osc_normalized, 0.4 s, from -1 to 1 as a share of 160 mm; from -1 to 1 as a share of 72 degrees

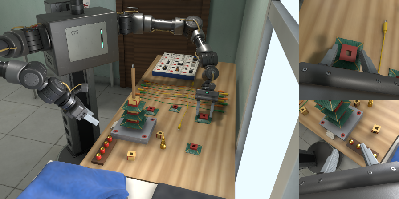R 498 -186 157, 9 62 -78, 99 -14 0, 57. L 629 349 27, 37 -51 -78, -81 -59 0, 56. Base. Camera 1326 -550 762, -68 53 -51, 62 79 1

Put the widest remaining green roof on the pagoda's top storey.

[0.000, 0.000, 0.000, 0.000, 0.000, 0.000, -0.03, 0.001, -0.001, -0.003, 0.001, -0.001, 0.000, 0.87, 0.000, 0.000, 0.000]
